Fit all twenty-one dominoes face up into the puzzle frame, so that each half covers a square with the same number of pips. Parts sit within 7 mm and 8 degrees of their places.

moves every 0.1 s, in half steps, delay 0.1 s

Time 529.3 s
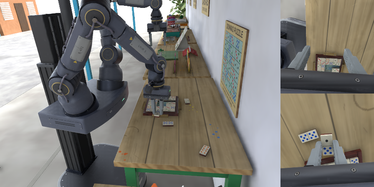C524 R512618454500600500409500541022e466504423 L522563558500600500599500484070e447489573

R514498581500584500500
R513500582500584500500
R513500580500582500500
R512504574500576500500
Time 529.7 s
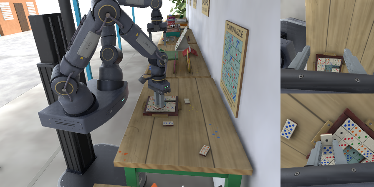C524 R516618472500600500450500587022e471504440 L523563559500600500599500484070e447489573

R511510566501570498500
R509514556501560498500
R507514542500546500500
R505512529500530500500
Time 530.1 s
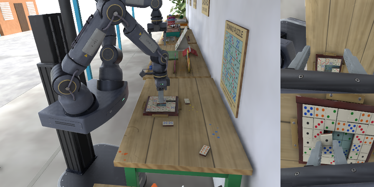C524 R518620487500600500500500600022e474505455 L523563559500600500599500484070e447489573

R502508517501518498500
R501502506501508498500
R499500502500502500500
R497498500
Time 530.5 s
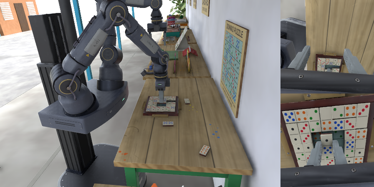C524 R520622491500600500516500599022e475507460 L523563559500600500599500484070e447489573

hold
hold
hold
R499502502
R499506504
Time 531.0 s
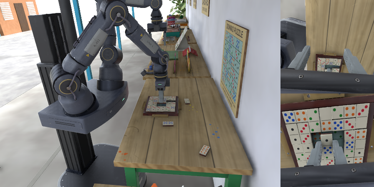C524 R519622491500600500516500599022e475507460 L523563559500600500599500484070e447489573

R499512504
R499514502
R497512497
R495508496500500500510
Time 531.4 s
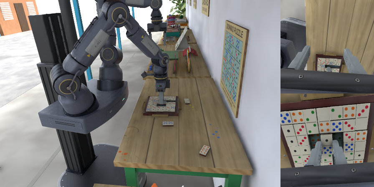C524 R520625492500600500516500599022e476509461 L523563559500600500599500484070e447489573

R497504497500500500507
hold
hold
R498500499
